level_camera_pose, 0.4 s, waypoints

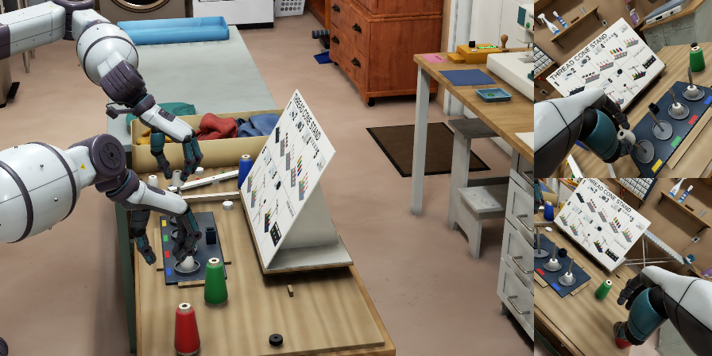R -212 786 1402, 0 100 0, 93 0 36, 35, tips 21 30 153, 34 85 155, 9 86 155. L -234 814 1852, 3 100 2, -99 3 15, 18, tips 22 -37 153, 34 -77 155, 8 -75 154. Base. Camera 971, -1 41 91, 100 2 0
R447696601500600500593500536035t500500500i500500500m500500500 L441703713503600502401503515018t500500500i500500500m500500500 B500500500

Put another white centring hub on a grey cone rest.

L442720713503600502401503515003t501489497i499506498m500506497
